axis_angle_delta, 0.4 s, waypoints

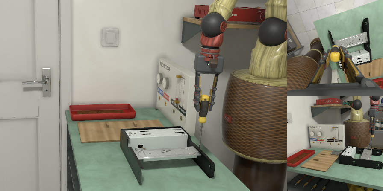R 429 224 248, 1 -1 -100, 97 -23 1, 31. Camera 976 1344 620, -27 -92 -27, -96 26 5

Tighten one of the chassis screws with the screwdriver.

position: 0.0 0.2 0.1; rotation: 0.00 0.01 1.00 49.7; gripper: 2.2
